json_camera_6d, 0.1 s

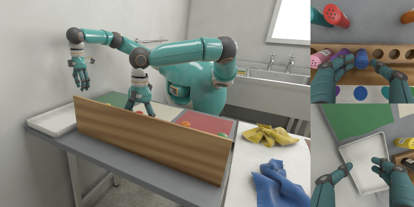R -368 -87 896, -5 92 40, 73 30 -61, 44, tips 0 -31 146, 12 29 147, -12 30 147. L -60 70 674, -5 92 40, 87 23 -43, 37, tips 0 28 145, 12 -26 146, -12 -27 146. Base. Camera 425, 5 -92 -38
{"right": {"position": [-0.368, -0.087, 0.896], "rotation": [0.683, -0.263, 0.682, 0.729, 0.304, -0.613], "gripper": 0.044, "thumb": [0.000, -0.031, 0.146], "index": [0.012, 0.029, 0.147], "middle": [-0.012, 0.030, 0.147]}, "left": {"position": [-0.060, 0.070, 0.674], "rotation": [0.487, -0.325, 0.810, 0.872, 0.231, -0.432], "gripper": 0.037, "thumb": [0.000, 0.028, 0.145], "index": [0.012, -0.026, 0.146], "middle": [-0.012, -0.027, 0.146]}, "base": [0.000, 0.000, 0.000]}

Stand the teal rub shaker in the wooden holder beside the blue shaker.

{"right": {"position": [-0.368, -0.087, 0.896], "rotation": [0.683, -0.263, 0.682, 0.729, 0.304, -0.613], "gripper": 0.044, "thumb": [0.000, -0.031, 0.146], "index": [0.012, 0.029, 0.147], "middle": [-0.012, 0.029, 0.147]}, "left": {"position": [-0.058, 0.054, 0.668], "rotation": [0.487, -0.325, 0.810, 0.872, 0.231, -0.432], "gripper": 0.040, "thumb": [0.000, 0.030, 0.145], "index": [0.012, -0.027, 0.146], "middle": [-0.012, -0.028, 0.146]}, "base": [0.000, 0.000, 0.000]}
